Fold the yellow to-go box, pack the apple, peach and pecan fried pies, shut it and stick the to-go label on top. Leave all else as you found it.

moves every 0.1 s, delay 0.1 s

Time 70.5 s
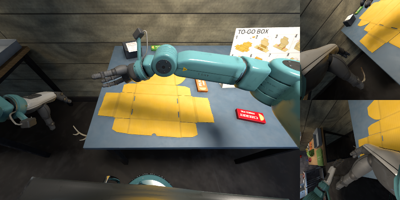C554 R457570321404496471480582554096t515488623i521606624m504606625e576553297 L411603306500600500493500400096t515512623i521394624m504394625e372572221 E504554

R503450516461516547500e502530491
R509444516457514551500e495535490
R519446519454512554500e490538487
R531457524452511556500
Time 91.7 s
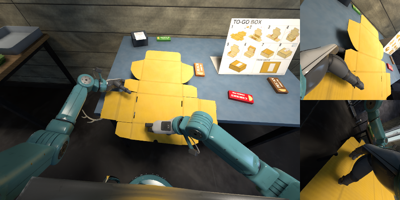C554 R510633302500594535400497508081t514499624i521595626m504595625e590604246 L474621354594522475489450414096t515512623i521394624m504393625e418599273 E504554

Rt502501500 L504499501493506499500
L507498501490508499500
L510497502490508499500m499500500
L510498501493506500500
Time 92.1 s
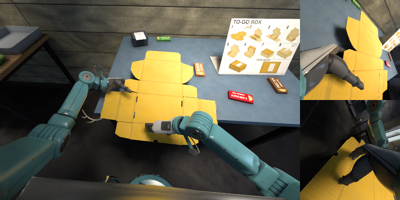C554 R510633302500594535400497508081t515499624i521595626m504595625e590604246 L475620354592519467483443420096t515512623i521394624m505393625e420596278 E504554

L507500500
R501493500 L503501500m498500500
R501480500
R503473511 L501501500
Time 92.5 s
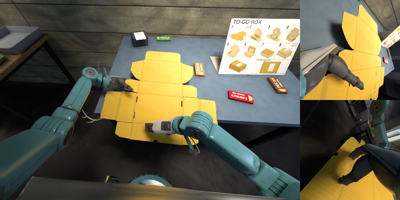C554 R510632302500594534400497508080t516499624i521595626m504595625e590604246 L478620354591517461479438424096t515512623i521394624m505394625e422593282 E504554

R506474528t499500500 Lm498499500
R507481542
R508489549 Li501501500
R508494550500501500500 Lm498498500
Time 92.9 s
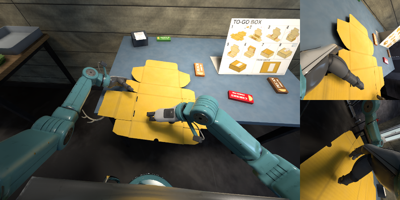C554 R512622312500594535400497508080t516500624i521595626m504595625e590600256 L478620355591517461479438424096t515512623i521394624m504394625e422593282 E504554

R508497548e489490525
R505505537
R503516523
R502520511 Li501501500
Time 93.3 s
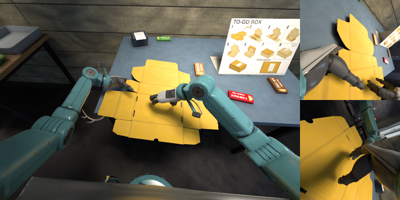C554 R515621331500594534400497509080t515500624i521595626m504595625e586596266 L478619355591517461479439424096t515512623i521395624m504394626e422593282 E504554

R501519503 Li500503501
R500517500i500499500 Li500505501
R501519500 Li500508502m498498499
R501518500 Li502510503
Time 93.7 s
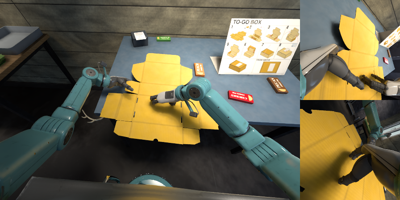C554 R515627335500594535400496509081t514499624i521594626m504595625e585597266 L478620355591517461479438424096t515512623i520393623m505394626e422593283 E504554

R502515500 Li502512504
Rt503502501 Li503513504m496498499
Li503515504
Rt504503501i502501500 Li502515504
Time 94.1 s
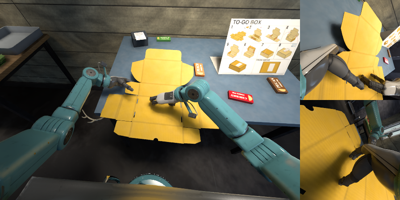C554 R515629335500594535401497509082t513498624i520594625m504595625e584597266 L478620355591517461479438424096t515512623i520396624m505395625e422593283 E504554

Li502513503
Rt505504501 Li501511502m496496499
hold
Rt505504501
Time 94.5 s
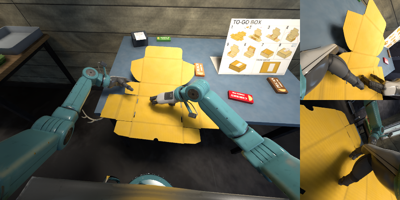C554 R515629335500593536401497510082t513498624i521594625m504595625e584597266 L478620355591517461479439424096t515512623i521401626m504395625e422593283 E504554

Lm497495500
Rt505504501
Rt506504501i502501500 L503502498502499500500m497495499
Rt506505501 L505503497506496500500
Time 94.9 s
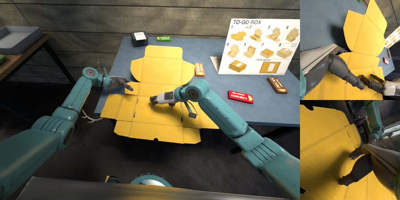C554 R515628335501593536401497510081t514498624i521594625m504595625e584597266 L478619355591517461479439424096t515512623i521402626m504394626e422593283 E504554

L506504495508495500500
Rt506505501 L506504495509495500500
L510503496507497500500
L515502497503499499500i500508502
